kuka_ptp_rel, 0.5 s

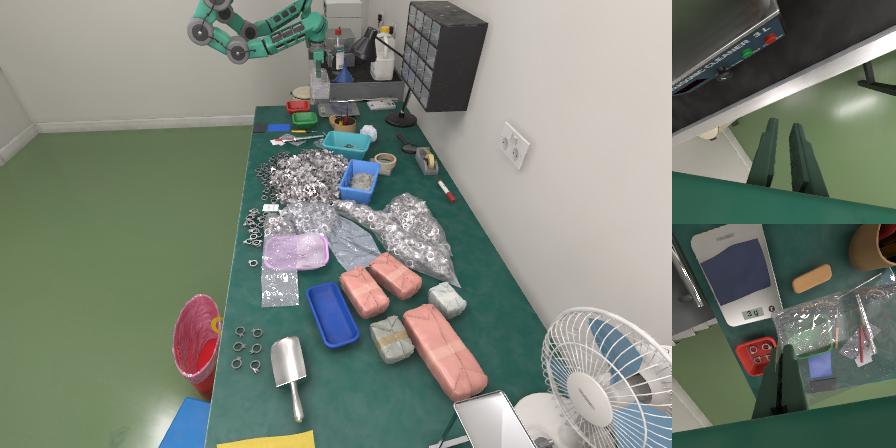R joints -8 -35 79 65 126 141 133, 413 -179 216, 0 0 -100, 1 -100 0, 1. L joints 25 -26 62 76 129 131 67, 403 436 197, 9 10 -99, -64 -76 -14, 16. Torso joints 358. Base. Camera 296 -2015 840, 9 75 -65, 99 -11 1

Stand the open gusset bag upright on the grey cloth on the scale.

R: PTP_REL {A1 -0.08, A2 0.00, A3 -0.04, A4 0.03, A5 0.04, A6 -0.01, A7 0.10}
R: GRIP(0.0)
L: PTP_REL {A1 0.08, A2 0.03, A3 0.03, A4 -0.04, A5 -0.03, A6 0.01, A7 -0.10}
SET_base({forward 0.0, left 76.1, turn_left 0.00})
